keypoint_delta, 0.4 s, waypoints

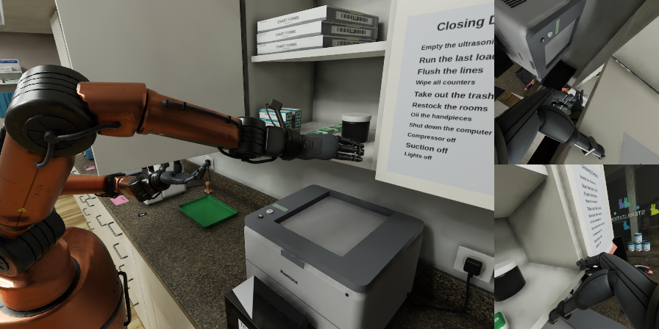R 193 168 569, 61 38 70, 78 -11 -62, 81, tips 13 -10 103, 18 89 104, 3 90 105, -11 90 102. L -174 224 732, 46 -87 -17, -84 -49 23, 81, tips 13 10 103, 17 -89 104, 3 -90 105, -10 -90 102. Camera 717, -1 33 94, 100 4 0

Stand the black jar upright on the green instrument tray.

R565474632520477503506499486t500500500 L501501500500499501500500501t500500500i500500501m500500500r500501500
